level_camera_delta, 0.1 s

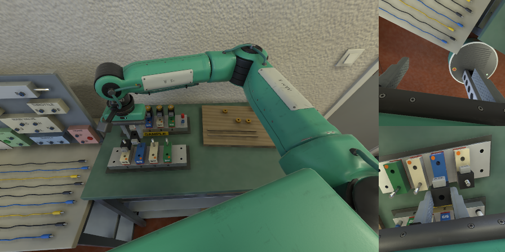R -189 406 316, 0 100 0, -100 0 -5, 29. L -532 264 77, 0 100 0, 94 0 34, 110. Base. Head -20 49. Camera 554, 0 75 66, 100 0 0

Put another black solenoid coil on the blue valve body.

R501503502495500500471 L500500500500500500500 B500500500
